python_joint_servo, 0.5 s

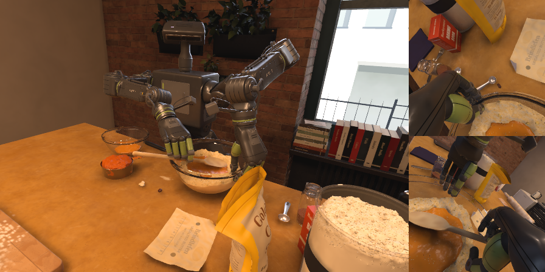R joints 97 -17 -92 63 78 -40 34, 463 325 86, 5 27 -96, 53 81 25, 18, tips 17 24 107, 17 70 108, 6 44 72, -10 40 63, -22 39 57. L joints -22 128 7 91 111 -70 81, 442 473 89, -13 -36 -93, -32 -87 38, 1, tips 15 -42 124, 21 -56 126, 4 -58 125, -12 -56 122, -28 -54 110. Torso joints 361. Camera 964 674 410, -81 -47 -36, -52 86 4
right.servo_j([1.698, -0.292, -1.602, 1.097, 1.358, -0.705, 0.588])
right.gripper.move(0.018)
right.move_thumb(0.017, 0.024, 0.107)
right.move_index(0.017, 0.070, 0.108)
right.move_middle(0.006, 0.044, 0.072)
right.move_ring(-0.010, 0.040, 0.063)
right.move_little(-0.022, 0.039, 0.057)
left.servo_j([-0.384, 2.240, 0.130, 1.597, 1.938, -1.217, 1.410])
left.gripper.move(0.001)
left.move_thumb(0.015, -0.042, 0.124)
left.move_index(0.021, -0.056, 0.126)
left.move_middle(0.004, -0.058, 0.125)
left.move_ring(-0.012, -0.056, 0.122)
left.move_little(-0.028, -0.054, 0.110)
torso.move(0.361)

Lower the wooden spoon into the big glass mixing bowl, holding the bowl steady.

right.servo_j([1.781, -0.263, -1.520, 1.111, 1.435, -0.790, 0.546])
right.gripper.move(0.025)
right.move_thumb(0.017, 0.019, 0.107)
right.move_index(0.016, 0.075, 0.107)
right.move_middle(0.006, 0.044, 0.073)
right.move_ring(-0.010, 0.040, 0.066)
right.move_little(-0.021, 0.039, 0.059)
left.servo_j([-0.384, 2.240, 0.131, 1.596, 1.940, -1.218, 1.410])
left.gripper.move(0.035)
left.move_thumb(0.015, -0.022, 0.125)
left.move_index(0.021, -0.075, 0.125)
left.move_middle(0.004, -0.075, 0.125)
left.move_ring(-0.012, -0.071, 0.122)
left.move_little(-0.027, -0.072, 0.110)
